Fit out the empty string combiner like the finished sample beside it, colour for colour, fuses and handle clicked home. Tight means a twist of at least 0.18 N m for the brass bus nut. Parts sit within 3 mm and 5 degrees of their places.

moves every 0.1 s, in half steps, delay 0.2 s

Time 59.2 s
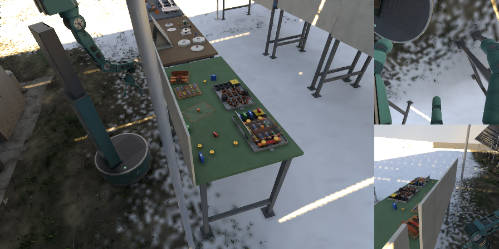C543 R355768664500600500572500570148t500416653i573542653m427542653e327684631

hold
R502486498507488491500
R502464496517468476500
R503436492520442464500
R505412493517418458500
R509396493507406458500
R513390493496402461500
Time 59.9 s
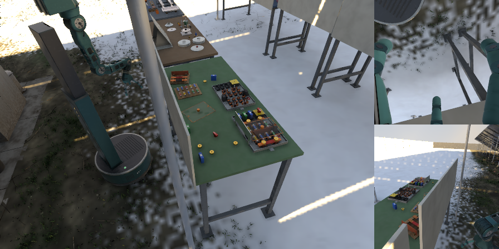C543 R356758663516598513547481586148t500416653i573542653m427542653e318686621

R517390496486408466500
R517392496481416474500
R514404498480432482500
R510424497483450488500
R506452499489470493500
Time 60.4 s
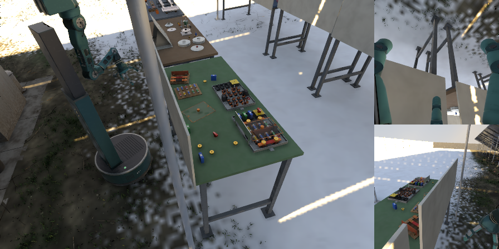C543 R360730662527593525465485592148t500416653i573542653m427542653e309685606

hold
R502496500
R502500500500500500500
hold
hold
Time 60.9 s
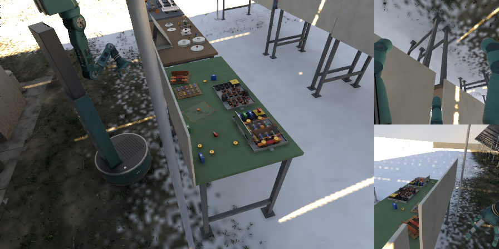C543 R361722661526594524448493585148t500416653i573542653m427542653e309685605

B500500499
B500500495
B500500488
B500500481
B500500475
B500500469
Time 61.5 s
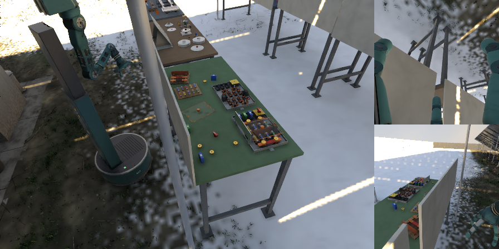C543 R362722661526594524449493586148t500416653i573542653m427542653e309685605

B500500463
B500500457
B500500452
B500500447
R500500498 B500500442
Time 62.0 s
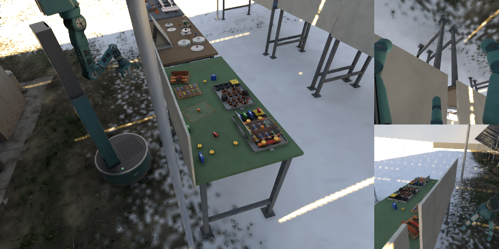C543 R368722653529594520459493591148t500416653i573542653m427542653e310685604

B500500437
B500500432
B500500429
B500500425
B500500422
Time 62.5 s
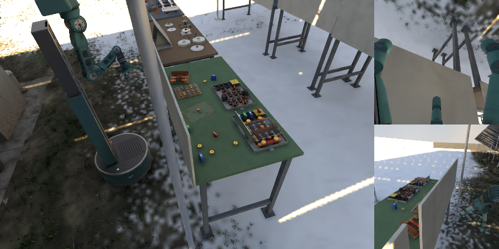C543 R377722637533594514480493598148t500416653i573542653m427542653e310685602

B500500419
B500500416
B500500414
B500500413
B500500411
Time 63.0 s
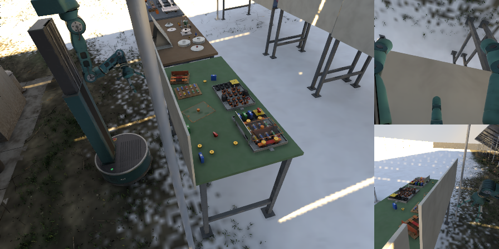C543 R384722614535594504508493599148t500416653i573542653m427542653e309685599

B500500410
B500500409
B500500410
B500500411
B500500412
